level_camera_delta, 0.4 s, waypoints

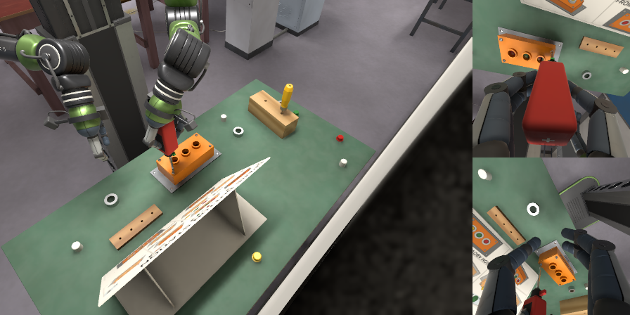R -318 578 455, 0 100 0, -37 0 93, 32, tips 0 -25 146, 12 24 147, -12 24 146. L -151 538 466, -13 99 11, -58 1 -81, 35, tips 0 26 144, 12 -27 146, -12 -27 146. Base. Camera 1604, 5 79 61, 100 -6 0

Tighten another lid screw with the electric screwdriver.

R500500500500500500501t500500500i500500500m500500500 L501487500500500500485t500465484i500530489m500530488 B500500500
